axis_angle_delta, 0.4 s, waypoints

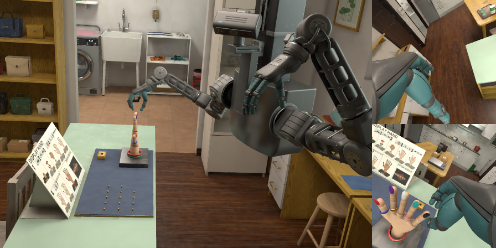R 267 -720 286, 15 14 -98, 95 -30 10, 31, tips 15 24 124, 24 70 126, 6 70 125, -10 40 66. L 338 408 672, 0 0 -100, -100 0 0, 96, tips 15 12 123, 21 -106 124, 4 -106 125, -13 -107 122. Base. Camera 980 1189 980, -44 -83 -35, -89 45 7

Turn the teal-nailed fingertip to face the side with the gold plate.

right position: -8.4 -0.1 3.3; rotation: 0.31 0.86 0.41 0.1; gripper: 3.1; thumb: 0.0 0.0 0.0; index: 0.0 0.0 0.0; middle: 0.0 0.1 0.0; ring: 0.0 0.0 0.0
left position: 0.0 0.0 0.0
base: 0.0 0.0 0.0
